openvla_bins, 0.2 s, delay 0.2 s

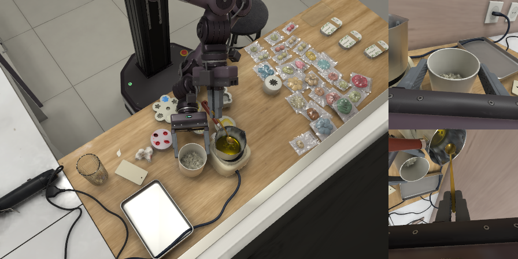R 56 -42 789, 4 97 24, 78 11 -61, 6. L -7 70 915, 10 96 -25, -99 8 -8, 83. Camera 937, 4 -42 -90

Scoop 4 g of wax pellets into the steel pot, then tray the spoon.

122 132 123 141 135 125 1 128 128 128 128 128 128 187
